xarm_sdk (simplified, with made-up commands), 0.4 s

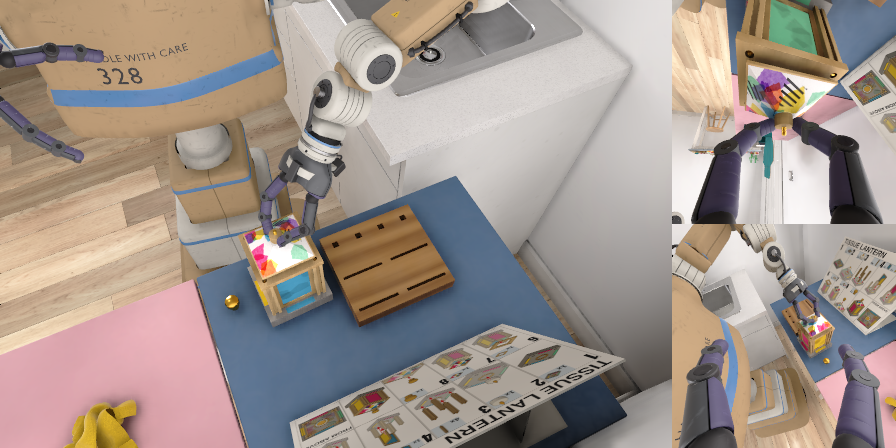R 273 -68 428, 8 82 -56, 94 -25 -24, 126, tips 0 -74 146, 0 74 147. L 394 138 208, 36 -56 -75, 84 54 0, 16, tips 0 16 145, 0 -16 146. Base. Camera 800 174 872, -51 8 -85, 22 98 -4
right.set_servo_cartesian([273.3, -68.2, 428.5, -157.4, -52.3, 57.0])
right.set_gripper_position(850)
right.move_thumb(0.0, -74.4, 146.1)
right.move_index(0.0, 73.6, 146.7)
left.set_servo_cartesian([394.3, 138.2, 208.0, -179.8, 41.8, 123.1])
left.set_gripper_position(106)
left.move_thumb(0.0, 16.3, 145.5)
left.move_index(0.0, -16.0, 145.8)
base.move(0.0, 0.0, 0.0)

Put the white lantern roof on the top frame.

right.set_servo_cartesian([273.3, -68.1, 428.5, -157.4, -52.3, 57.1])
left.set_servo_cartesian([393.5, 138.5, 201.1, -179.9, 41.8, 123.1])
left.set_gripper_position(7)
left.move_thumb(0.0, 3.0, 140.1)
left.move_index(0.0, 3.9, 137.6)
base.move(0.2, 0.2, 0.0)
